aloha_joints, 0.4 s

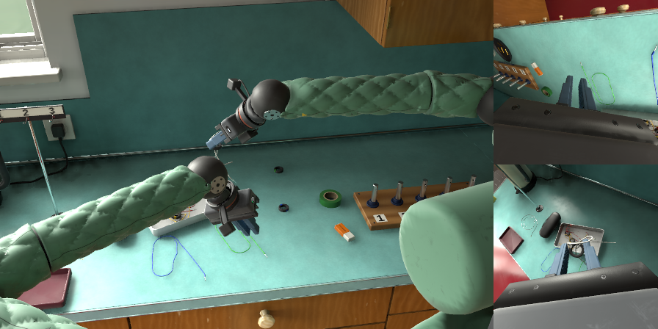R joints 105 23 -94 100 -104 52 48, 835 162 249, 50 51 -71, 64 -76 -9, 28. L joints 97 57 -94 126 99 -61 41, 643 132 117, 10 -47 -88, 45 81 -38, 13. Torso joints 631. Camera -200 372 889, 80 -22 -56, -28 -96 -2
[1.691, 1.000, -1.633, 2.195, 1.730, -1.070, 0.721, 0.12, 1.830, 0.407, -1.641, 1.746, -1.818, 0.904, 0.838, 0.25, 0.631]

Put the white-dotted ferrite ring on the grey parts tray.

[1.733, 1.003, -1.684, 2.160, 1.671, -1.217, 0.966, 0.12, 1.833, 0.273, -1.657, 1.577, -1.778, 0.935, 0.703, 0.01, 0.630]
